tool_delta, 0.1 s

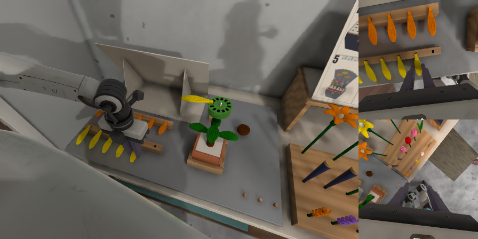R 390 229 14, 0 100 0, 20 0 -98, 63. L -154 518 283, 0 100 0, 95 0 -32, 21. Base. Head 28 50. Camera 1332, 0 77 64, 100 0 0

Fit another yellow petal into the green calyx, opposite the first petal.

R500500500 L500500491500500500479 B500500500
